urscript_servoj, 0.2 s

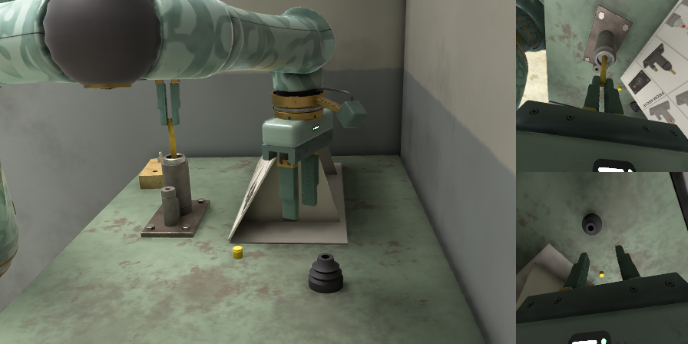R joints 125 77 -124 102 -116 99 -120, 434 -459 127, -1 0 -100, -93 -38 1, 44. L joints 120 -2 -109 82 149 -77 151, 422 -114 192, -14 -22 -96, 84 -55 0, 9. Torso joints 309. Base. Camera -6 -985 400, 55 78 -31, 81 -59 -5
servoj([2.1822, 1.3492, -2.1583, 1.7788, -2.0262, 1.7203, -2.0880]) # right
rq_move(153) # right
servoj([2.0920, -0.0430, -1.8942, 1.4228, 2.5969, -1.3415, 2.6413]) # left
rq_move(234) # left
set_torso([0.309])
set_base([0.000, 0.000, 0.0000])

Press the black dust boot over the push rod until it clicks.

servoj([2.1819, 1.3460, -2.1578, 1.7736, -2.0236, 1.7205, -2.0907]) # right
servoj([2.0727, -0.0475, -1.9071, 1.4252, 2.5763, -1.3252, 2.6361]) # left
rq_move(255) # left
set_base([0.000, 0.000, 0.0003])
